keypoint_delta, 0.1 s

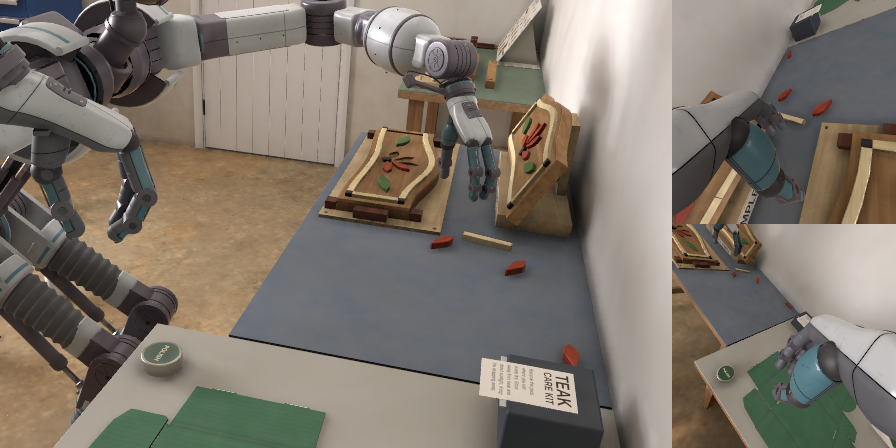R -239 336 667, 0 100 1, 97 0 23, 23, tips 21 36 154, 34 79 155, 9 80 155. L 289 526 1313, 0 100 -1, -45 1 89, 98, tips 22 0 153, 34 -117 155, 9 -119 154. Camera 609, 3 44 90, 100 -6 0

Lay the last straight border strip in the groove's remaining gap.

R500500500t500500500m500500500 L488500470525500491475500510t500489500i500510500m500511500
